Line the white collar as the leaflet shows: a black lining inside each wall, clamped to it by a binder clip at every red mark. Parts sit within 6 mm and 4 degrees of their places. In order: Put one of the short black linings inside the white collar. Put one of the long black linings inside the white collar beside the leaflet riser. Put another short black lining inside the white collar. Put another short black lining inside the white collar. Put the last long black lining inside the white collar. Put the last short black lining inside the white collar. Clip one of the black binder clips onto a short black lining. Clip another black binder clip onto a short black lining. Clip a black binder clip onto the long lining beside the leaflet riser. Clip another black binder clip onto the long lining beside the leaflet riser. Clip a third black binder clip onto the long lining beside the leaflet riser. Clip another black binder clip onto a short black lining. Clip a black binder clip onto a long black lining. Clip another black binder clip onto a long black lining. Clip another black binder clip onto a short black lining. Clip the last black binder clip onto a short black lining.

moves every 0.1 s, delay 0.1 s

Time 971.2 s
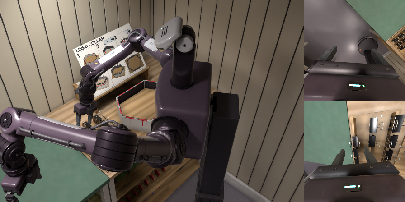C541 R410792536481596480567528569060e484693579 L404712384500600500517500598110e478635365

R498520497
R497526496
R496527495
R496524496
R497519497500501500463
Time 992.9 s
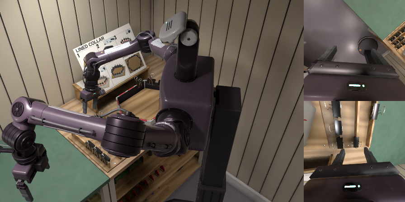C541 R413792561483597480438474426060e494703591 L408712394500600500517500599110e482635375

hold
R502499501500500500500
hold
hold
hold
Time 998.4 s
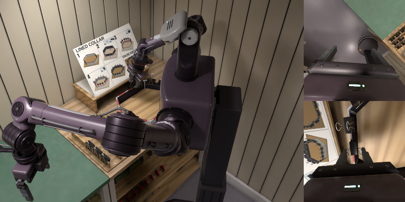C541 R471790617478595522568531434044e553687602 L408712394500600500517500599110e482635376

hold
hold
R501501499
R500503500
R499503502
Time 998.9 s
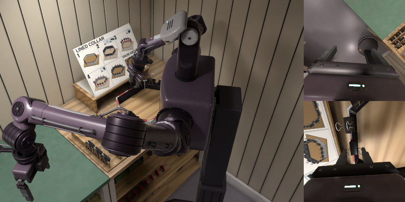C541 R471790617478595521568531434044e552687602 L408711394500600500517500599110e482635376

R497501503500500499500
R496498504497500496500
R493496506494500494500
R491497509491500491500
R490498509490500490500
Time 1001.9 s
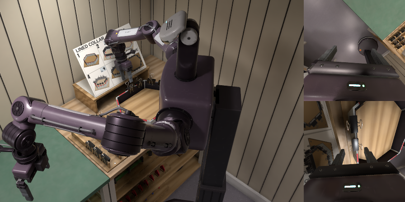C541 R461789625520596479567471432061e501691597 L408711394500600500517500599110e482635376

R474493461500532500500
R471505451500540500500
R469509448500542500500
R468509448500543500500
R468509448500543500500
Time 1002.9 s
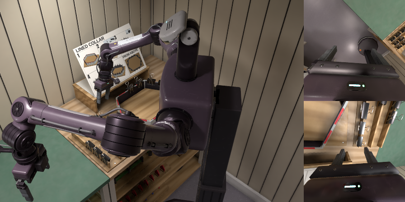C541 R428791578484596478444473422061e509697600 L408712394500600500517500599110e482635375

R496501491499507501500
R500500498500502501500
hold
hold
hold
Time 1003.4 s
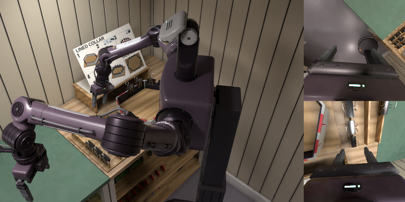C541 R425792573481596480433472432061e508699599 L408711394500600500517500598110e482635375

L501500499
R502500500
hold
hold
R501499500
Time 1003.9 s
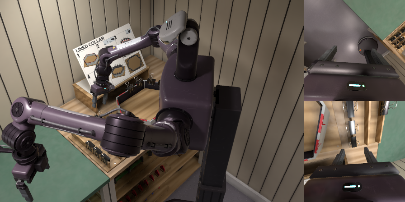C541 R425793573481596480433472431061e508699599 L408712394500600500517500598110e482635375

hold
R501500499
R499509497
R497519495e487506494
R496525494e485508492
R495526494
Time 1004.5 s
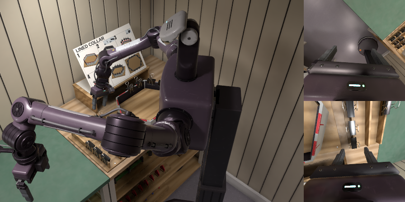C541 R425797572481596480433472431061e506701598 L408712394500600500517500599110e482635375

R497525495
R498520496500500500462
R499510497
hold
hold
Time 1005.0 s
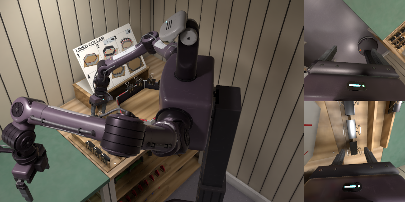C541 R422809570481596480433473431061e501706594 L408712394500600500517500598110e482635375

hold
hold
hold
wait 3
R501498500
R501485500
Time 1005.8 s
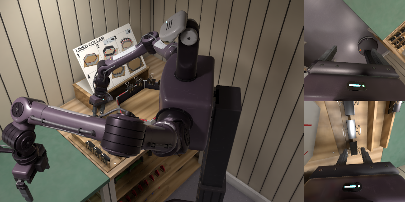C541 R422809570481596480433473431042e501706594 L408712394500600500517500598110e482635375

R501469500
R501455500
R504449501501498500500
R515456510504485497500e503479505
R527468520509471493500e499479502
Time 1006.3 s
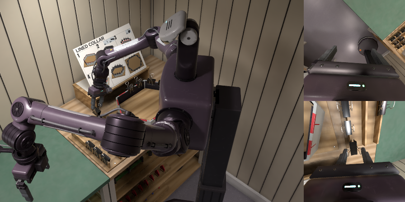C541 R422791570481596481434473430043e505699598 L408712394500600500517500599110e482635375

R534483528513463493500e498484502
R537494532515459494500
R537500534516458496500
R537502533516458498500
R536502533516458501500
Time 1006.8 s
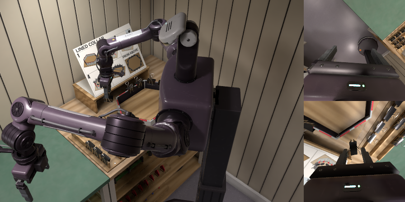C541 R440782585499600498492498400043e510691601 L408712394500600500517500599110e482635376

R534501532516458504500
R531503529514460506500e551496507
R526506526511464507500
R517512517507476506500
R508517507504489503500
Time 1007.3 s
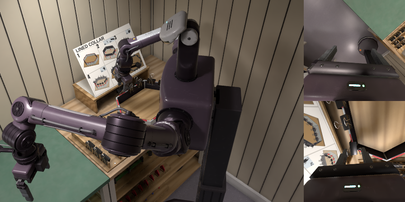C541 R457784602483596520562526426043e536689604 L408711394500600500517500598110e482635375

R502512502
R500504500500499500500
hold
hold
hold
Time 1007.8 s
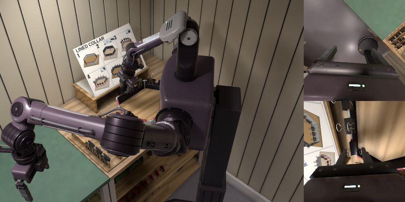C541 R459790604479595521569530434043e540690604 L407712394500600500517500598110e482635376

hold
R501499499
hold
hold
hold
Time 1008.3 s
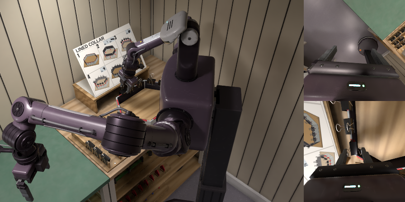C541 R459790604479595521568530434043e540690604 L408712394500600500517500599110e482635376

hold
R501501499
R501504500
R499503501
R497500503
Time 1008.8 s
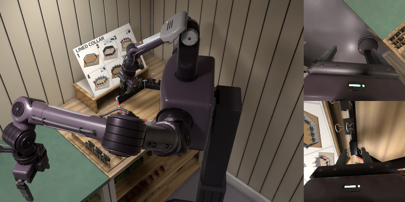C541 R459791604479595521568530433044e539690604 L408711394500600500517500599110e482635376

R495498505497500497500
R494497507493500493500
R491497508491500491500
R491498508491500490500
R493499506494500494500
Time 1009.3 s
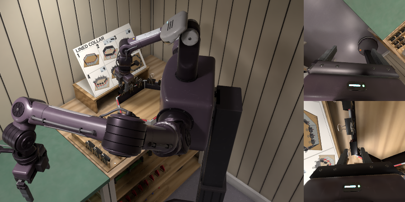C541 R456790607491599509571512431039e531690604 L408712394500600500517500599110e482635376

hold
hold
hold
R496503505495500495500
R493507509489499488500
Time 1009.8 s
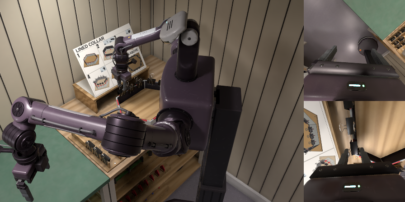C541 R455790608496600503571505430036e526691604 L408711394500600500517500598110e482635376

R492511507487499485500
R495514504487500486500e438508478
R495510504491500490500e447508475
R495502506496500496522e465508481
R495500505499500500500
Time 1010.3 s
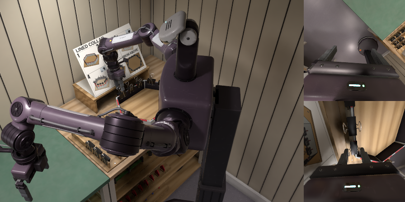C541 R452796611522595479568470433036e498695595 L407712394500600500517500598110e482635376

hold
hold
hold
hold
hold
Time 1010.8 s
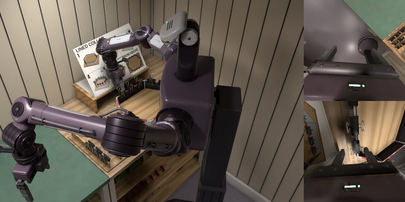C541 R451796612522595479568470433061e493696592 L408712394500600500517500599110e482635376

R502499499
R504498497
R502489499
R498476503e496486499
R501470509502500501500
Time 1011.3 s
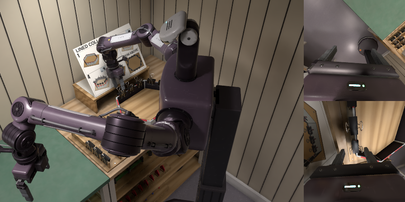C541 R451793612521596479568471433060e495694594 L408711394500600500517500599110e482635375

R509470515503500503500
R523478523505500505500
R536490530507500508500
R542500532508500509500
R542503531509500509500
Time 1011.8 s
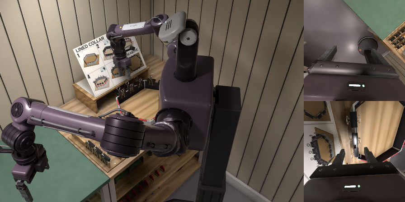C541 R462782625511599488570484431060e512686601 L408712394500600500517500598110e482635375

R536507527508500508500
R527514520506500506500
R515521512504500504500
R505525505
R498519503
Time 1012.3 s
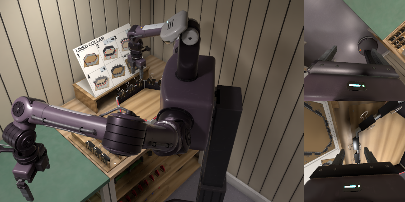C541 R476790636500600500572500430060e535689604 L408711394500600500517500599110e482635376

R494508504
R496501504
hold
R502498499
R505498496
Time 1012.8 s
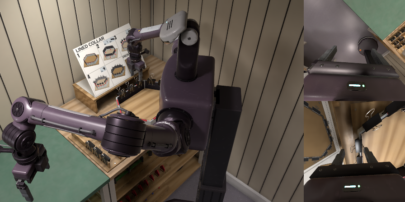C541 R475794638500600500572500430061e531689604 L408711394500600500517500598110e482635375

R505498495
hold
hold
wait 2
R502486499
R501472497500501500500
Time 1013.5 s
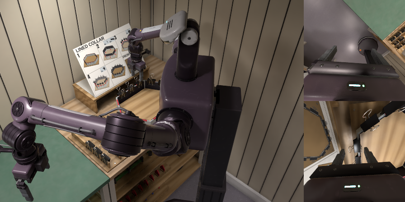C541 R476794637500600500572500430060e533689604 L408712394500600500517500599110e482635376

R499468489500505499500
R496472478499510498500
R490485462497519498500
R485499449496527498500
R483506442495530497500
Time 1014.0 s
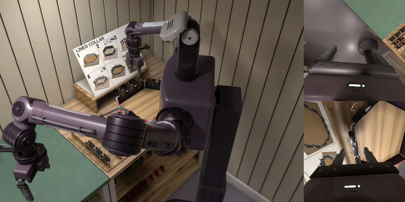C541 R473781627501600498559497419060e538688604 L408711394500600500517500599110e482635376

R484508442494530497500
R484508442494530499500
R484508441494530500500e486498500 Le498500502
R484507441494531500500
R482507442494531501500
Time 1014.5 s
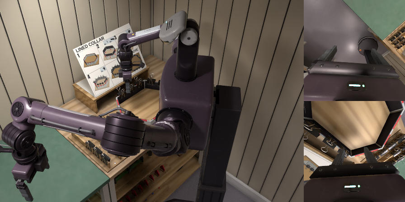C541 R463786596501599487505487401060e531688604 L408712394500600500517500599110e482635376

R482508443494530501500
R481508443494530502500
R481508444495530503500
R483507448496528503500e476504496
R487505460496522503500
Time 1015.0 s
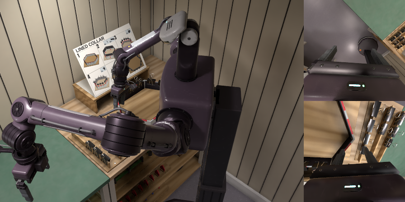C541 R452790564489597480451477416060e522690604 L408712394500600500517500598110e482635376

R491503474497515503500
R496501487
hold
R501500500500500500500
hold
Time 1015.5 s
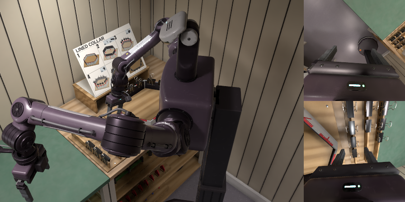C541 R447792551481596480433472431060e517691602 L408712394500600500517500599110e482635376

hold
R502499500
hold
R500505499
R497516497
R496524495
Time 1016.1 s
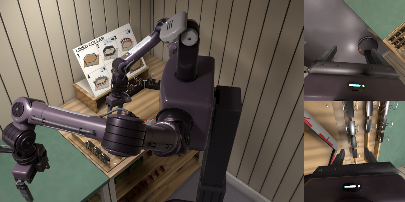C541 R447794551481596480433473431060e516692602 L408712394500600500517500599110e482635376

R495527495
R495525495
R496521495e483507493
R498514497500501501463
hold
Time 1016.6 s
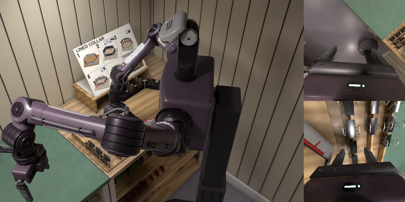C541 R444808548481596480433473431060e507697599 L408712394500600500517500598110e482635376

R502500500500500500500
hold
hold
hold
hold
hold
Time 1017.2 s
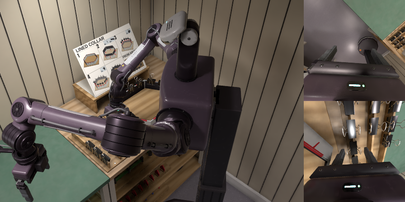C541 R444809548481596481433473431060e507697599 L408712394500600500517500599110e482635376

hold
hold
hold
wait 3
R501491499
R501477499
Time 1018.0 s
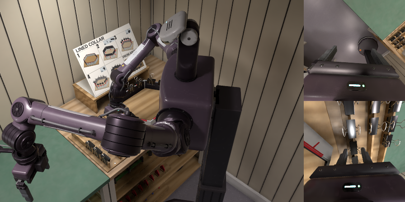C541 R444808548481596481433473431042e507697599 L408712394500600500517500598110e482635376

R501463500
R501452500
R503453505501491499500
R507463514504476496500e500483501
R509476521507465495500e493485498
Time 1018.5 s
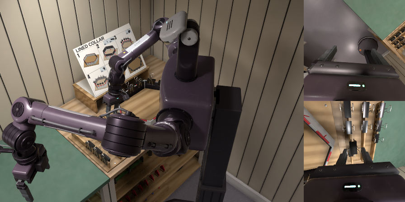C541 R445787550484597480440474424043e513691602 L408711394500600500517500599110e482635375

R509488525509459496500e489489497
R510496526510457497500e488492496
R509499526510457499500e489491496
R509500526510457501500e495493498
R509501527510457502500
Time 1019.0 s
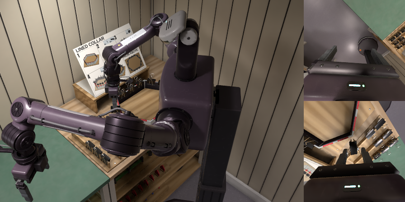C541 R450782564500600492512492401043e510684601 L408711394500600500517500598110e482634375

R508501527510457504500
R506500526509457505500
R505501525508458507500
R505501524506458508500
R505500524505457509500
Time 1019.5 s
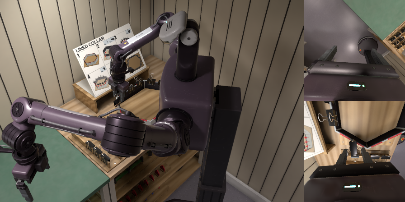C541 R453783578491599506581511442043e519684603 L408712394500600500517500599110e482635375

R505500523503457509500
R505502522502458509500
R505504520501459510500
R504509515500467508500
R502515508500482504500
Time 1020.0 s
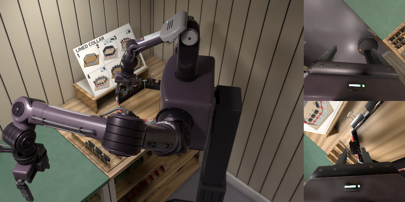C541 R456785590472596495595528516043e542689604 L408711394500600500517500599110e482635376

R501514502500493502500
hold
R502500499
R502499499500500500500
hold
